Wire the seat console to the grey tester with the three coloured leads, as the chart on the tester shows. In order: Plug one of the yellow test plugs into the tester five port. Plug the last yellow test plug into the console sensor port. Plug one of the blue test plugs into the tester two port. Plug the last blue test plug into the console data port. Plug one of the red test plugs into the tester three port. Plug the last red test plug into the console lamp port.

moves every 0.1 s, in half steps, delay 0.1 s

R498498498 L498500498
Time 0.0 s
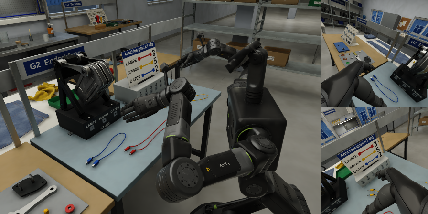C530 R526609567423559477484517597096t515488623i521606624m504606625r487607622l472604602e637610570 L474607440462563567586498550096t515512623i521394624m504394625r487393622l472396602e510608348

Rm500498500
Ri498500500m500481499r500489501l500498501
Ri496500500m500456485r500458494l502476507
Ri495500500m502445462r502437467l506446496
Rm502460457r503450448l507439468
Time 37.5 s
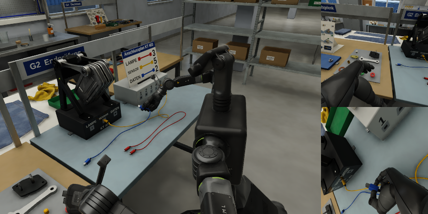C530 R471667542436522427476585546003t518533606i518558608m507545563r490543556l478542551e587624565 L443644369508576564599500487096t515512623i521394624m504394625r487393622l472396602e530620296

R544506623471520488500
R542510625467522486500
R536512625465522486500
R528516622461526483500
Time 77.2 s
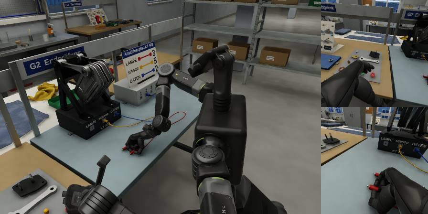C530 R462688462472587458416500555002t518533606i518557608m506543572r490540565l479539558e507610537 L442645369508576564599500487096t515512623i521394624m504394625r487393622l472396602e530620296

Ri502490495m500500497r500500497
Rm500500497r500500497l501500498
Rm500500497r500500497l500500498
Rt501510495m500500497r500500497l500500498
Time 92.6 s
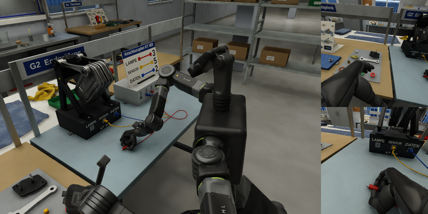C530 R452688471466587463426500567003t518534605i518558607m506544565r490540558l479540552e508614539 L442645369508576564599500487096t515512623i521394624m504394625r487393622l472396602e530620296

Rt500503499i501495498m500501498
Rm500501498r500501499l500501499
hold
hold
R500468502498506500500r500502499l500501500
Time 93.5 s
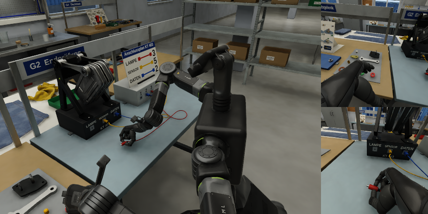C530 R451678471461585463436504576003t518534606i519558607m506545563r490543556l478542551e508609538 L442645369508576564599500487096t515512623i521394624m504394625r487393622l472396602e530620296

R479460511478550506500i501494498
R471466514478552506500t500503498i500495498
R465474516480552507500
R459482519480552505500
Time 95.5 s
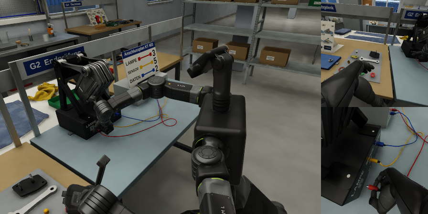C530 R412676491439579496549542576003t517534606i518558608m506545563r490543556l478542550e493621515 L442645369508576564599500487096t515512623i521394624m504394625r487393622l472396602e530620296

R496500506498508498500
R489500509494512494500
R485500511
R485498511
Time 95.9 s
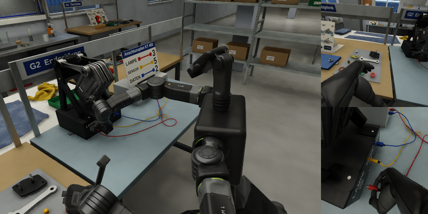C530 R411676492440580498554542573003t517534606i518558608m506545563r490543556l478542550e492621512 L442645369508576564599500487096t515512623i521394624m504394625r487393622l472396602e530620296

R489498511
R491498509500500500500
R494498506
R496498504
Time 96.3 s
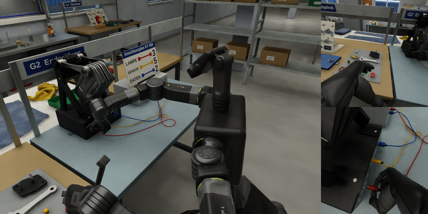C530 R408677493441581498555542572003t517534606i518558608m506545563r490543556l478542550e491622511 L442645369508576564599500487096t515512623i521394624m504394625r487393622l472396602e530620297

Rt501504498l501500501
hold
R500498504i501494497
Rt501506497i501493496
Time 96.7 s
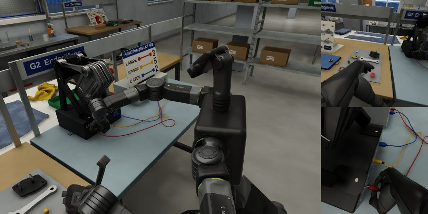C530 R408676493441581498555542572002t517534606i518558608m506545563r490543556l478542551e491622510 L442645369508576564599500487096t515512623i521394624m504394625r487393622l472396602e530620296

Rt502507497i502492496
Rt503513493i503487492m500500501r500500501
R500498504t504521487i505480486
R497498508t504523485i505478485
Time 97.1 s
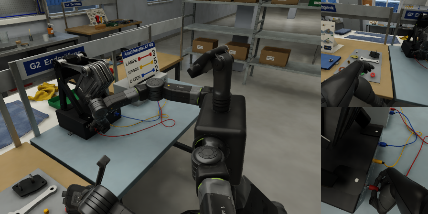C530 R408676493441581498555542572002t517534606i518557607m506545563r490543557l478542551e491622510 L442645369508576564599500487096t515512623i521394624m504394625r487393622l472396602e530620296

R493496512t504524484i505477484r499500499
R489496515m500500499
R485496517
R483496519
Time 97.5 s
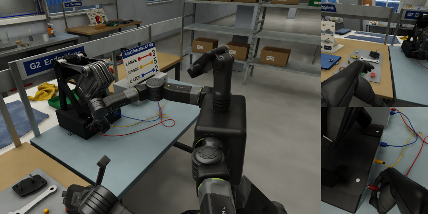C530 R407676494441581497555542572001t516535606i519557608m506545563r490543556l478542551e491622509 L443645369508576564599500487096t515512623i521394624m504394625r487393622l472396602e530620296

R483496521
R485498517
hold
hold
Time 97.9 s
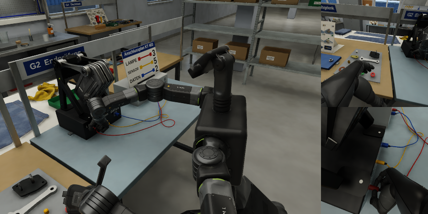C530 R406676495441581497555542572001t516535606i518557608m506545563r489543556l478542551e490622508 L443644368508576564599500487096t515512623i521394624m504394625r487393622l472396602e530620296

hold
R495500510
R500500506
R504500502
R506500500
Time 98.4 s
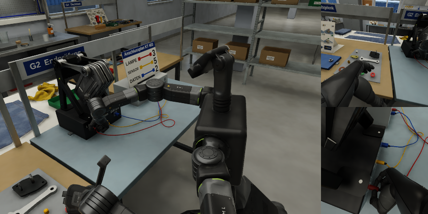C530 R406676495441581498555542572001t516535606i519557608m506545563r489543556l478542551e490622509 L442645369508576564599500487096t515512623i521394624m504394625r487393622l472396602e530620297

hold
hold
R504500502
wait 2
R502500504t501513492i502487492
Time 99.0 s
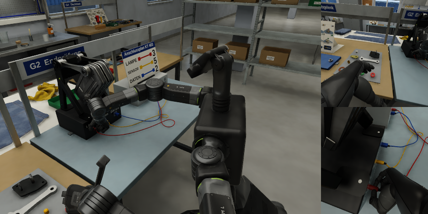C530 R406676495441581498555542572001t517535606i519557608m506545563r489543556l478542551e491622510 L442645369508576564599500487096t515512623i521394624m504394625r487393622l472396602e530620297

R500500504t499500500i500499500
Rt500499500i499500500
Rt500498500i498501500
R498500504t500498499i499502499
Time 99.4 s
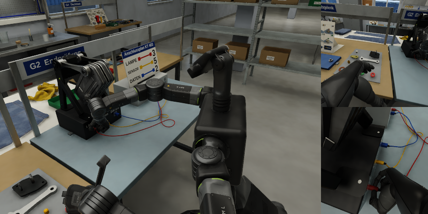C530 R407676495441581498555542572003t517533607i519558609m506545563r489543556l478542551e491622509 L443645369508576564599500487096t515512623i521394624m504394625r487393622l472396602e530620296

Rt501497500i500503500
Rt501493501i499508499m500499504r500499502l500499501
Ri499506500m500498507r501497504l501497503
R518484495t500498500i499503500m500499509r500498506l501498505
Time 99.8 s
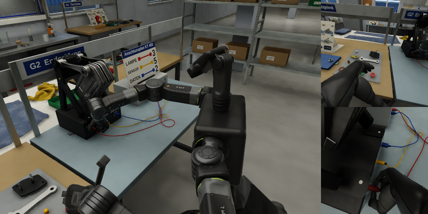C530 R406677495441581498555542572011t517528607i518564608m506544565r490542557l478541552e491622509 L442645369508576564599500487096t515512623i521394624m504394625r487393622l472396602e530620297

R539464489502496502500t500502499r500499503l500499503
R562448478504488504500m500501504r500500502l500500502
R577444465506480506500t500500499i500501500r500500502l500500502
R585448454508470507500t499493500i499507499m500500502
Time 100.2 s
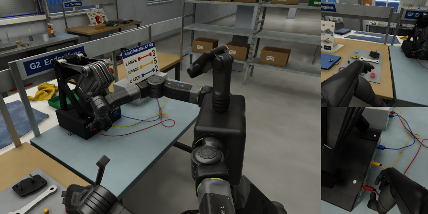C530 R414670492440580496551542575011t517528606i517565608m507543573r490540562l478539556e494616518 L442645369509576564599500487096t515512623i521394624m504394625r487393622l472396602e530620297

R586450444509462509500t499491501i499509499r500500502
R582448441511456511500i499507500r500500502l501500502
R578444443511454511500t500497500r500500502
R563444456511458511500r500500502
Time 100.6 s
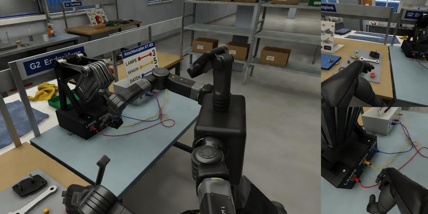C530 R429660481437576486527539588024t517520607i516574608m506543574r490540565l479539558e499609526 L442645369508576564599500487096t515512623i521394624m504394625r487393622l472396602e530620297

R548450467510466507500l500500501
R527464482506478504500
R515478491502488502500
hold
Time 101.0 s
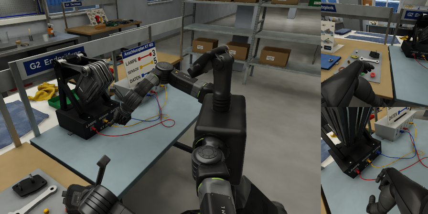C530 R437652474437574478507534594024t517520606i516574608m506543574r490540566l479539560e502605529 L442645369508576564599500487096t515512623i521394624m504394625r487393622l472396602e530620296

hold
R500498502500500500500
hold
hold
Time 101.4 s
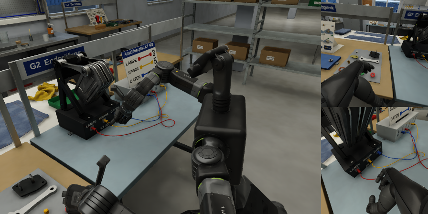C530 R437651474437574477506534594024t517520606i516574608m506543574r490540566l479539560e502605529 L442645369508576564599500487096t515512623i521394624m504394625r487393622l472396602e530620297

hold
hold
hold
hold
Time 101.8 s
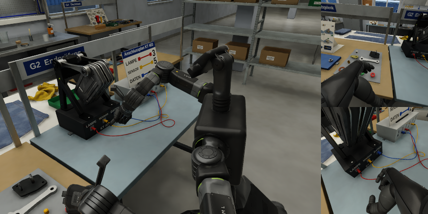C530 R437651474437574477506534594024t517520606i516574608m506543574r490540566l479539560e502605529 L442645369508576564599500487096t515512623i521394624m504394625r487393622l472396602e530620297

hold
hold
hold
hold
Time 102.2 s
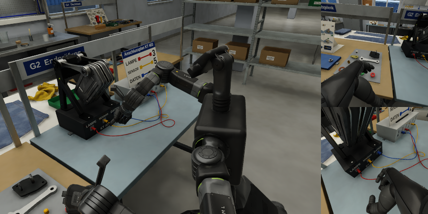C530 R437651474437574477506534594024t517520606i516574608m506543574r490540566l479539560e502605529 L442645369508576564599500487096t515512623i521394624m504394625r487393622l472396602e530620297

done
